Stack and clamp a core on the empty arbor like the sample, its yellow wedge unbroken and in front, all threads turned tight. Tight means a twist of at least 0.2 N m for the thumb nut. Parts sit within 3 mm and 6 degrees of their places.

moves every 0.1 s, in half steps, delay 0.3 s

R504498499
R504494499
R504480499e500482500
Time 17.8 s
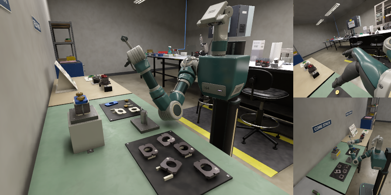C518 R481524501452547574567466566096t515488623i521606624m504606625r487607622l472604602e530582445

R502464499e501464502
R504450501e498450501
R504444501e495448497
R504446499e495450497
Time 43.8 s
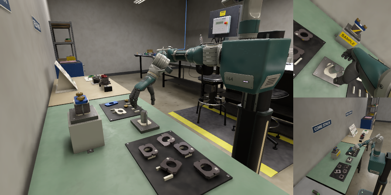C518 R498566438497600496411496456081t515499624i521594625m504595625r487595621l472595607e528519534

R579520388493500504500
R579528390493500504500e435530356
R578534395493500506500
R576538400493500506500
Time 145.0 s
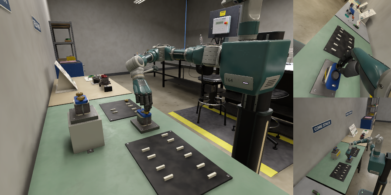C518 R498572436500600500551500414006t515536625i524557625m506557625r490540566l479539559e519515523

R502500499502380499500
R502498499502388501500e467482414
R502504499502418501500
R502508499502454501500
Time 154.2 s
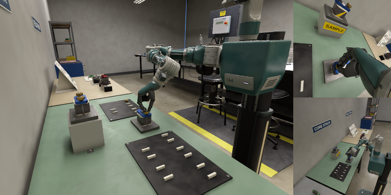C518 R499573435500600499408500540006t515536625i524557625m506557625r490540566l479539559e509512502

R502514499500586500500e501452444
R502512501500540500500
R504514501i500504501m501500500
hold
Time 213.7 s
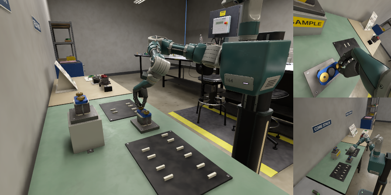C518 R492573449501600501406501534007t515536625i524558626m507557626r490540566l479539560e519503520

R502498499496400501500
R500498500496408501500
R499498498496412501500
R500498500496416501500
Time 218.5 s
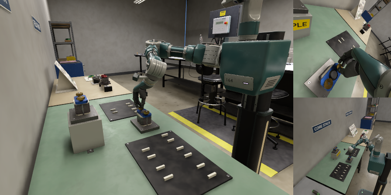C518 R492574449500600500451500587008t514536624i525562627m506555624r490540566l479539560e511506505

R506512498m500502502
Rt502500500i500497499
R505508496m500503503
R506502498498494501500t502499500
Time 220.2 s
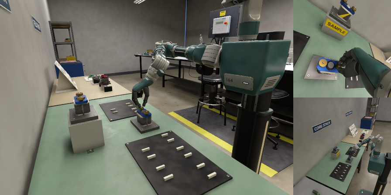C518 R493573450501600502405501469006t515536624i523557625m506557625r490540566l479539560e534512539

R498498501498418499500
R500498500498418501500
R499498498498418501500
R499500498498414501500
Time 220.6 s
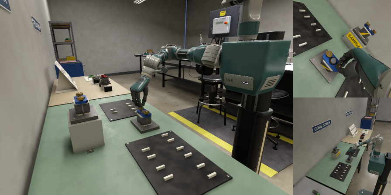C518 R492573450501600501441501419006t515536624i523557625m506557625r490540566l479539560e540516544

R499500498498408499500
R502498499498400499500
R501498498499394498500
R501500498500402500500
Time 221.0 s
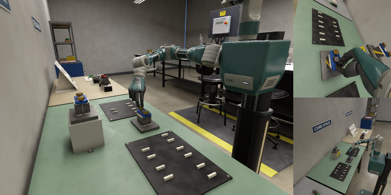C518 R492573450500600501497501400006t515536624i523557625m506557625r490540566l479539560e534514539

R503506497500430500500
R504514499500462500500
R504520501500488500500
R503530503
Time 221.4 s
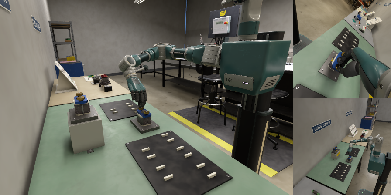C518 R491573449500600500561500421006t515536624i523557625m506557625r490540566l479539560e523512528

R501540504502506499500i501502501m501502501
R502546506504518499500i501503502m501503502
R502548506504548499500m501504502
R500548508504574499500t501504499i500505502m500502501
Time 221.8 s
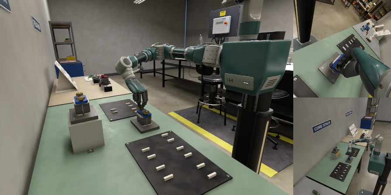C518 R492574449500600499568499427005t515535625i523555624m506555624r490540566l479539560e522513526

R500548508504586499500t503508498i500504501m500500501r500500498l500500498
R500548508506588498500t504511497i500502501m500498500r500500497l501500497
R502548506505588496500t504513497i500501501m500496500
R502546506505586496500t505516495i499499500m500494499r500500497l501501497
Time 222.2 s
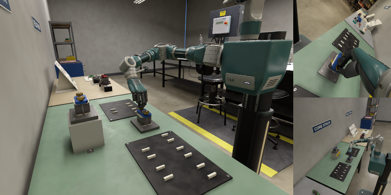C518 R492574449499600498538498407005t512535624i523553623m506556624r490540566l478539560e529515535

R502546508503582497500r500500497
R502546506503580497500t507513496i500501501m500498500l500500498
R503544503503580495500t508510498i500503502m500501501r500500497l500500498
R505544503503580495500t509507499m500502502l500500498
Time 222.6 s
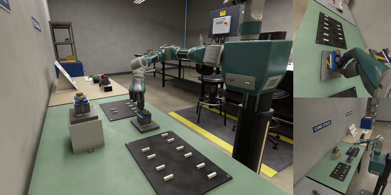C518 R492574449499600499479499402000t508537623i523553622m506552622r490540562l479540556e538517542

R507544502503584495500i501506503r500501497l500501498
R507544502503586495500l500501498
R507542502501588496500t510505499r500501498l500501498
R509542502501590496500r500501499
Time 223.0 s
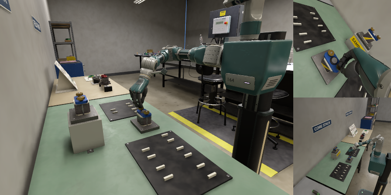C518 R492574449498600500431498427000t505540622i522549621m506553622r490540559l479540554e538517543

R508542500499590496500t511504500m500501502l500501499
R508542500499588496500t511506499r500501499
R508542500498588494500t512509499i501506503m500499502r499501499
R510540497500590494500t513509498m500498501r499501499e433466409
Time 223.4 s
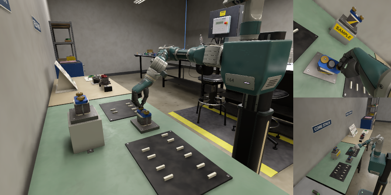C518 R491575449498600501402498479000t504540622i522548621m506553621r490541557l478541551e528516534

R510540497501590496500t514510498i501506503m499497501r499501499e438458405
R510540497501588498500m499496502e449478417
R509538495499588496500m499495502e460510430
R509538495497588497500t515510498r500501500e468516438
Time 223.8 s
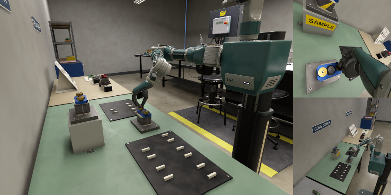C518 R491575449498600500408498539000t501543620i521546620m507555620r490542556l478542551e516510518

R509540495498588499500i501507504e474498437
R509538493498584499500e480484443
R510538493498558499500i501507504e488492464
R510538491498528499500e493506483
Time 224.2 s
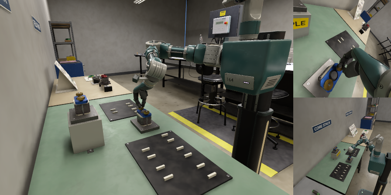C518 R491575450499600501446499584000t500544620i521545619m507556620r490543556l478542551e510508505

hold
hold
R510526491
R510514491e501490498
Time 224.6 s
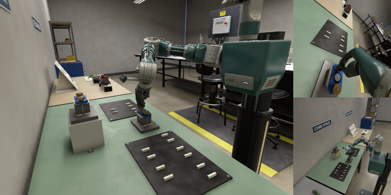C518 R491575450500600502476498597000t500545619i521544619m507557620r490543556l478542551e509505500

R508500492496496499500t516507499i502508504e505478503
R508490492496484501500e508478512
R507490496496450501500t510503500e514484529
R506492500496414501500t504489504i501506503m500500501r500498507l501498506e524490556
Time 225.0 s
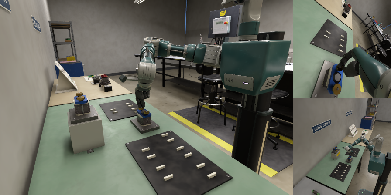C518 R491575449501600502476498597000t500546619i521547621m507558622r490543556l478542551e509502499

R505494505498392499500e533508582
R505498505498388499500
R502500501498386501500i500501500m500501500
R504500499498386501500r500500502l500500502
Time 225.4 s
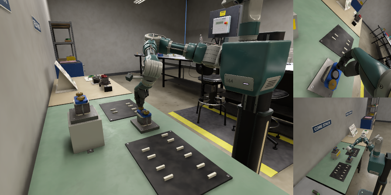C518 R492573448501600500437500578000t514543622i523555625m506556625r490542559l478541554e513500509

R504500499498388501500
R504500501498392501500r500500502
R502500501496398501500l500500501
R500498500496404499500r500499501
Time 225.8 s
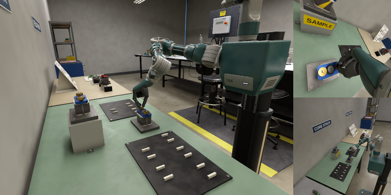C518 R492573449501600501400501509006t515536624i523557625m506557625r490541564l478540558e526508530

R500498500496410499500l501499501
R498498501498414501500r500499501
R498500501498418501500
R499500498496418499500
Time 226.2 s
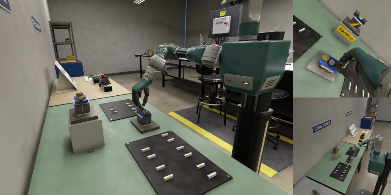C518 R493573450501600501419502442006t515536624i523557625m506557625r490541565l478540559e538515543

R499500498496418499500
R499498498498420501500
R502504499500436500500
R502510499500456500500
